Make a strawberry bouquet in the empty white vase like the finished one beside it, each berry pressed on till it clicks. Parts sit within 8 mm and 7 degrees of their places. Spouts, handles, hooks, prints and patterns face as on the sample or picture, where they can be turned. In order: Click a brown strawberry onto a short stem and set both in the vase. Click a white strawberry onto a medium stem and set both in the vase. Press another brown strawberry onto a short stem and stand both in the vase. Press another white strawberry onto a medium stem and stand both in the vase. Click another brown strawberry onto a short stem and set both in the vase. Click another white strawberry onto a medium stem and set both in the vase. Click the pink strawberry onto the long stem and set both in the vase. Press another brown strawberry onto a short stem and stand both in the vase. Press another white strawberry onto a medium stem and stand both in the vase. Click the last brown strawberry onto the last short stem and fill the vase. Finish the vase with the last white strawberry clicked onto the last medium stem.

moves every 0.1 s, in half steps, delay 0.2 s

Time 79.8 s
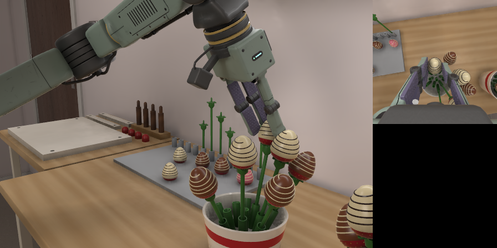C513 R530532388542588523548500412030e447506439

hold
R500500500500500500520
hold
hold
hold
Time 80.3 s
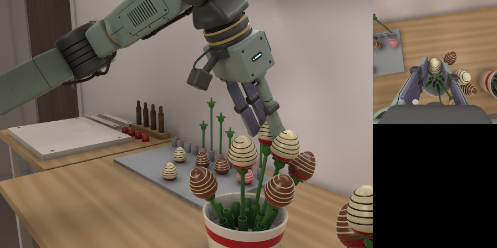C513 R530532388542588523548499412031e447506439

hold
hold
R503488503501500498500
R511470510503500492500
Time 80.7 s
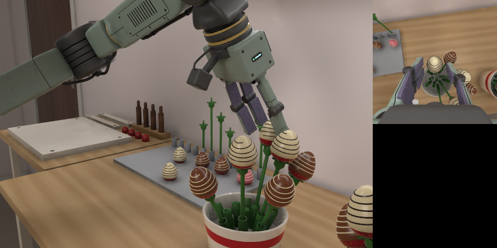C513 R530532388542588523548499412050e447506439

R521460518506500489500
R532466524506500487500
R535482535507500485500
R525504551507500485500e489512532
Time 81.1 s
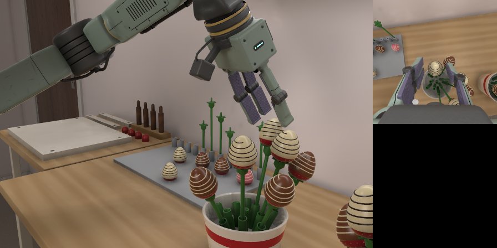C513 R532527390546585525548499412050e446504438

R515526568507500485500e488536555
R505544580506500487500e482552572
R498558586508500488500e471550579
R492562586508500488500e462542576
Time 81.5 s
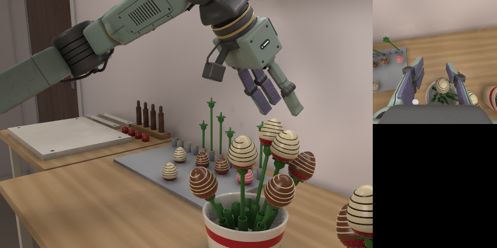C513 R538527401555579529548499412050e444507444

R488568587508498490500
R483570587505498491500
R482570585504500493500
R483570583504500495500
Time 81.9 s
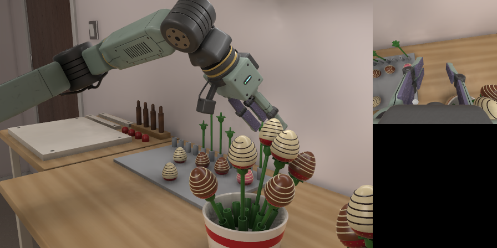C513 R536541419561572534549500413050e436517461

R482566578504500495500
R484560573e447526545
R485550563501500496500
R487542551
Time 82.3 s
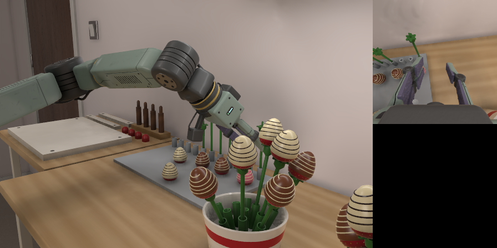C513 R533556438565567536549500413050e425525474

R491530533503500499500
R497512514
hold
hold
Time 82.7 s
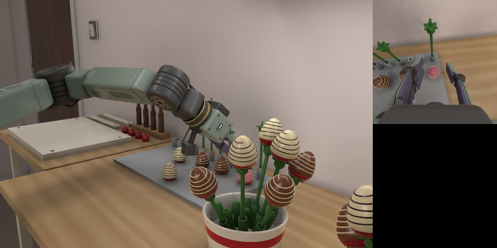C513 R530565448566566536548500412050e417529480

hold
R500520500
R500542500
R500552500
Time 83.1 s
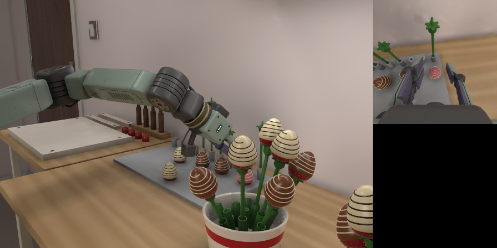C513 R530565449566565537548500412050e417529480

R500546500
R500532500
R500520500498500499477
R500510500
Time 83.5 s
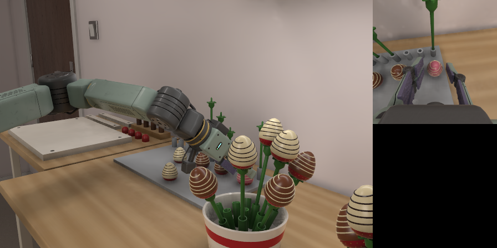C513 R530575449566565537548500412050e417534481

hold
hold
hold
hold
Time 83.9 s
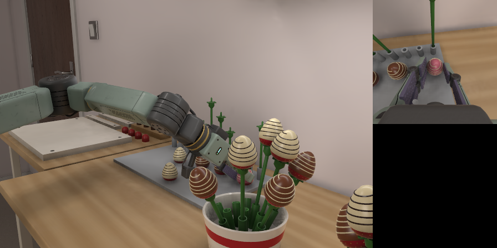C513 R530577449566566536548499413037e417535481

hold
hold
hold
R497480503500500500493
R495458509500502500504
